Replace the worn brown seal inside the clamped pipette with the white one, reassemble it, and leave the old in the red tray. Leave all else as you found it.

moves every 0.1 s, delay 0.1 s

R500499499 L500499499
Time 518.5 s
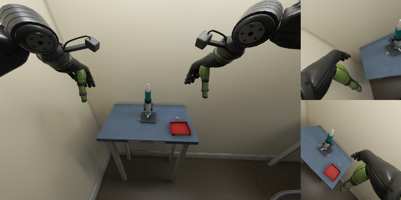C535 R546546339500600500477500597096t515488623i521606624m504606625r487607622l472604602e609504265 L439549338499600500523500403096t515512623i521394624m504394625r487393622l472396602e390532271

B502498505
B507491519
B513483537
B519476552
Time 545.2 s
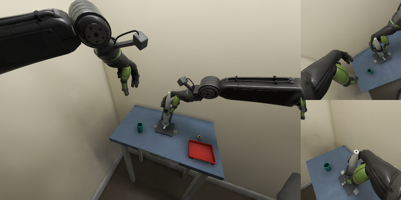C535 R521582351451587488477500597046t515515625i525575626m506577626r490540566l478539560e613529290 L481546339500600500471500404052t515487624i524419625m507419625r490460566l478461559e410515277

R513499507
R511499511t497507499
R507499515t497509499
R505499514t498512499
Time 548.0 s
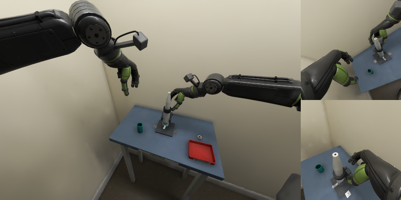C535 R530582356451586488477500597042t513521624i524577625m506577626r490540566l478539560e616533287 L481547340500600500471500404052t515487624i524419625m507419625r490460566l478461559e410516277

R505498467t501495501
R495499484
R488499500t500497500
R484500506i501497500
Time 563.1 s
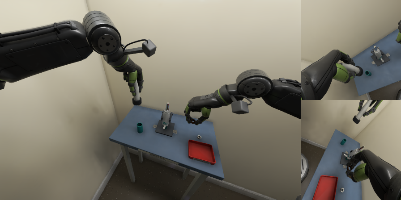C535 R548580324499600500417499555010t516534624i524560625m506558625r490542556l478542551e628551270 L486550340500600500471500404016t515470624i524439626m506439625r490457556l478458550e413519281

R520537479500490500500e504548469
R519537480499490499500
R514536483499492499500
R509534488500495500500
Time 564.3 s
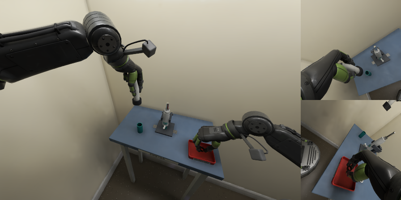C535 R560609312500600500407500537010t515534624i524559625m506558625r490543556l478542551e629580250 L486550340500600500471500404016t515470624i524439626m506439625r490457556l478458550e413519281

R500509500
R500512500
R500513500
R499511499
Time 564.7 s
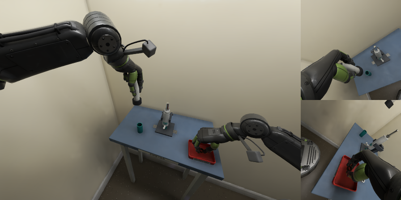C535 R560613312500600500407500538010t515534624i524559625m506558625r490543556l478542551e629581249 L486550340500600500471500404016t515470624i524439626m506439625r490457556l478458550e413519281

R499507499
hold
hold
R499499500
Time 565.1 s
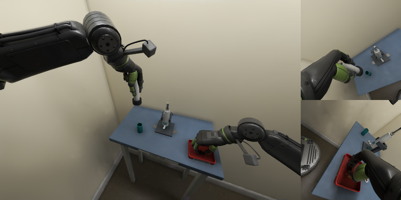C535 R560617312500600500407500538010t515534624i524559625m506558625r490543556l478542551e629582248 L486550340500600500471500404016t515470624i524439626m506439625r490457556l478458550e413519281

hold
R499501500t501513496i498493498m500495498
Rt500504499i499498499m500498499
R500499499t500499500i500501500m500501500
Rt500497500i500503500m500503500
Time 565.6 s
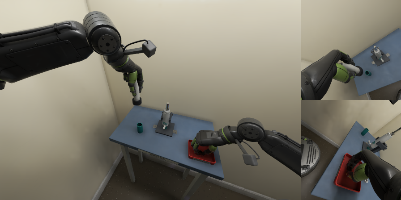C535 R560617312500600500407500538011t515533624i524559625m506558625r490543556l478542551e629582248 L486550340500600500471500404016t515470624i524439626m506439625r490457556l478458550e413519281

R499498499t500495500i500505500m500505500
R499494499t500490500i500511500m500512500r500500503l501498504
R499487500t500492500i500509500m500510500r500499504l500499503
R500479502500502500500t500496500i500505500m500506500r500498507l501498506
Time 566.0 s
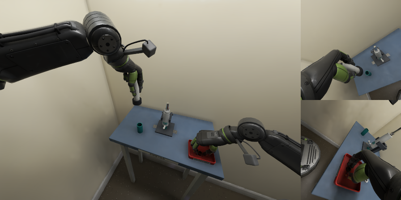C535 R560616312500600500407500538023t515527624i524566625m506565625r490543557l478541551e629582248 L486550340500600500471500404016t515470624i524439626m506439625r490457556l478458550e413519281

R501474504500504500500m500501500l500499503
R503479508500509500500r500500503l500500503
R504488513500514500500r500500502l500500502e502492504
R505495516500517500500r500500502
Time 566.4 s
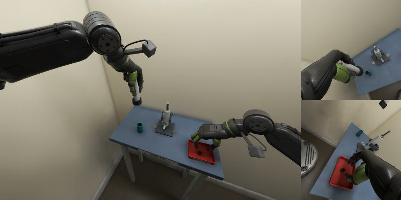C535 R561607314499600500410499544032t515523624i524571625m506571625r490541563l478540557e629580251 L486550340500600500471500404016t515470624i524439626m506439625r490457556l478458550e413519281

R506498516500517500500
R506498516501517500500r500500501l501500501
R505498516501517500500r500499501
R505498516500517499500l501500501
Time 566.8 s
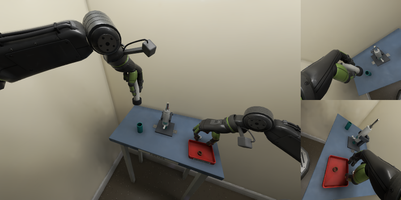C535 R563606322499600500424499565032t515523624i524571625m506571625r490541565l478539558e630578252 L486550340500600500471500404016t515470624i524439626m506439625r490457556l478458550e413519281

R505498515500517499500
R505498515501516500500
R505499516501516500500
R505505515500516500500
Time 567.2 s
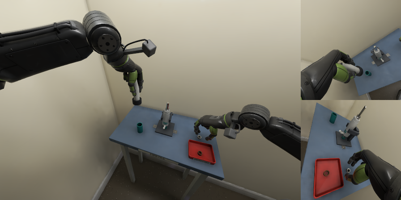C535 R566605329500600500443500582032t515523624i524571625m506571625r490540566l479539559e630575255 L486550340500600500471500404016t515470624i524439626m506439625r490457556l478458550e413519281

R504512512500514500500
R502514507500508500500
R501511501501503499500
R500506499
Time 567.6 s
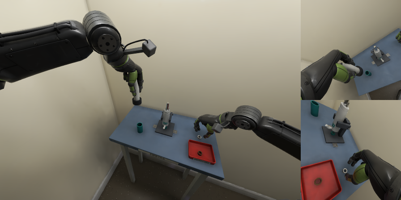C535 R568610334499600500460500592032t515523624i524571625m506571625r490540566l479539559e630571258 L486550340500600500471500404016t515470624i524439626m506439625r490457556l478458550e413519281

R499501498500500500500
R499499499
hold
hold
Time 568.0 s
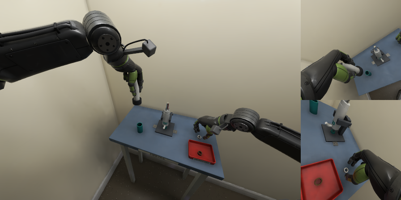C535 R568612334500600500461500592032t515523624i524571625m506571625r490540566l479539559e630572257 L486550340500600500471500404016t515470624i524439626m506439625r490457556l478458550e413519281

R499503499
R500508499
R500510499
R499510499e501499498
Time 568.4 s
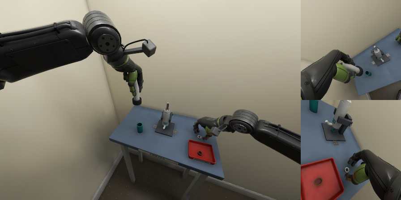C535 R568614334500600500461500592032t515523624i524571625m506571625r490540566l479539559e630572257 L486550340500600500471500404016t515470624i524439626m506439625r490457556l478458550e413519281

R499507499e501497499 Li496517494m500511495
R499505499
hold
hold
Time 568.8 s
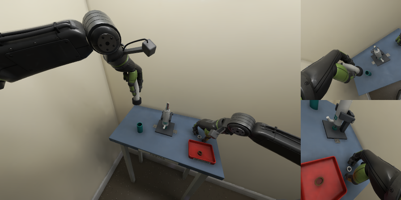C535 R568617334500600500461500592032t515523624i524571625m506571625r490540566l479539559e630571257 L486550340500600500471500404016t516470624i523438626m507439625r490457556l478458550e413519281

hold
Rt500505500i500495500m500495500
R500499499500499500500
Ri500495500m500495500
Rt500504500i500495500m500495500
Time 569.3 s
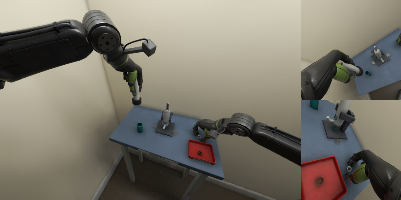C535 R568617334500600500460500592025t515527624i524567625m506567625r490540566l479539559e630571257 L486550340500600500471500404016t516470624i523438626m507439625r490457556l478458550e413519281

Rt500504500i500495500m500495500
Rt500504500i500495500m500495500
Rt500504500i500495500m500495500
R499499500t500504500i500495500m500495500
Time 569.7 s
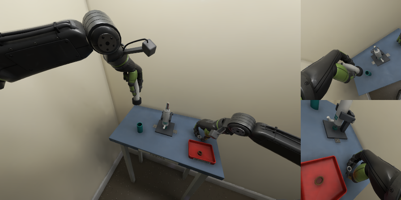C535 R568617334500600500460500592016t515531624i524561625m506561625r490540566l479539559e630572256 L486550340500600500471500404016t516470624i523438626m507439625r490457556l478458550e413519281

Rt500499500m500497500
Rt501505498i499498499m500498498
R499499499500501500500t501511496i498497498m500497497r500500497l500500498
Rt502516495i498496498m500496497 Lt502474490i498517494
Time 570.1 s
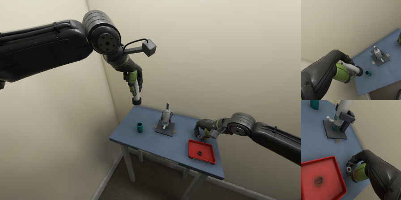C535 R568617334500600500460500592013t515530625i524558626m506558626r490540566l479539559e630571257 L486550340500600500471500404016t516470624i523438626m507439625r490457556l478458550e413519281

R499495499t501513496i499495498m500495498r500500497l501500497
R499491499t501511497i499493498r500500497
R499486499r500500497l501501498
R499483499r500500497l500500498
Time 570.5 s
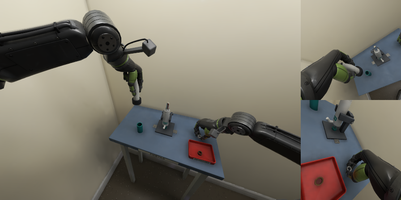C535 R568616334500600500461500592011t515533624i524560625m506559625r490540562l479539556e630571257 L486550340500600500471500404016t514470624i523439626m507438625r490457556l478458550e413519281

R500485500
R499490499r500501497l500500498
R499494499
hold
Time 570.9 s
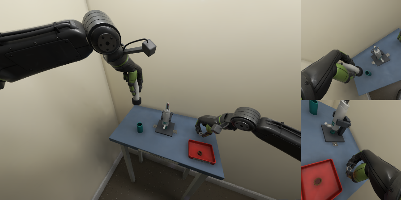C535 R568610334500600500461500592011t515533624i524559625m506558625r490540560l479540554e630571257 L486550340500600500471500404016t514470624i524439626m507438625r490457556l478458550e413519281

Rt500511497r500501498l500501498 Lt505474490
hold
R499498500
R497494500r499501499l500501499
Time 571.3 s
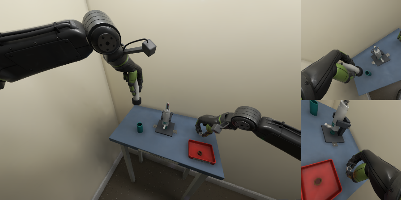C535 R568610334500600500461500592011t515533624i524559625m506558625r490541557l478541552e630571257 L486550340500600500471500404016t515470624i524439626m507438625r490457556l478458550e413519281

R494488501500499500500
R488478503501497500500
R483468505501496500500
R480461506500496501500
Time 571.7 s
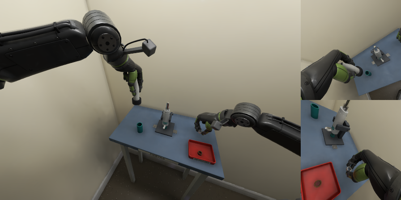C535 R566605335500600500459500591011t515533624i524559625m506559625r490542556l478542551e630568261 L486550340500600500471500404016t515470624i524439626m507438625r490457556l478458550e413519281

R478459506500496501500
R478458506500495501500
R478457506500495501500
R478456507500495501500
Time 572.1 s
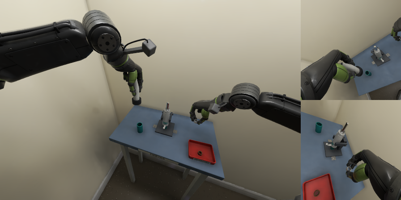C535 R557588338499600500453499588011t515533624i524559625m506559625r490542556l478542551e628552270 L486550340500600500471500404016t515470624i524439626m507438625r490457556l478458550e413519281

R477458507500495501500
R474460507501495501500e484466516
R471465508501495501500e481468518
R465475510500495501500e477468520
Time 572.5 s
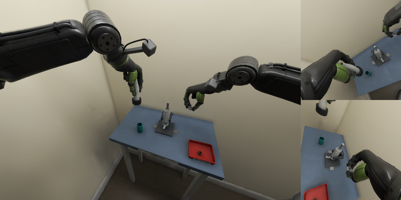C535 R547570341497600501446498584011t515533624i524559625m506559625r490542556l478542551e622535278 L486550340500600500471500404016t515470624i524439626m507438625r490457556l478458550e413519281

R459484512500495501500e473470522
R459493512501496501500
R463498511501496501500
R476503506
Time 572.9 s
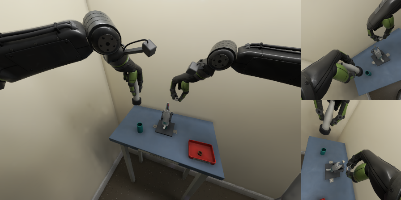C535 R530562347497600500440498580011t515533624i524559625m506559625r490542556l478542551e611522287 L486550340500600500471500404016t515470624i524439626m507438625r490457556l478458550e413519281

R488507502
hold
R499501499
hold
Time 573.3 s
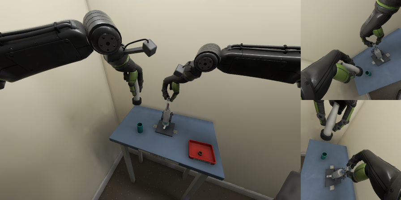C535 R523565349496600500438497579011t515533624i524559625m506559625r490542556l478542551e606519291 L486550340500600500471500404016t515470624i524439626m507438625r490457556l478458550e413518281

hold
R499502498 Lt506474490
R499505498
R500507498
